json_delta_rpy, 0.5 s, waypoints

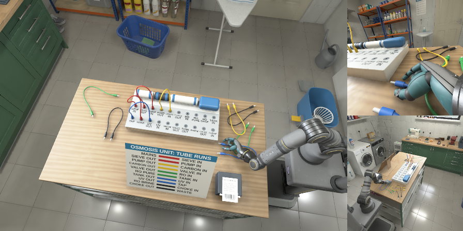R 535 15 10, 80 -6 -60, -8 -100 0, 17, tips 14 18 104, 13 60 105, 5 36 62. Base. Camera 790 469 1191, 5 -45 -89, -99 -14 2

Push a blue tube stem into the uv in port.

{"arm": {"position": {"x": -0.2, "y": -0.3, "z": -1.1}, "rotation": {"roll": 0.1, "pitch": 0.1, "yaw": 0.0}, "grip": 0.11, "thumb": {"thumb_x": -0.9, "thumb_y": 6.5, "thumb_z": 0.1}, "index": {"index_x": -0.4, "index_y": -6.0, "index_z": 0.1}, "middle": {"middle_x": -0.3, "middle_y": 0.5, "middle_z": -0.3}}}
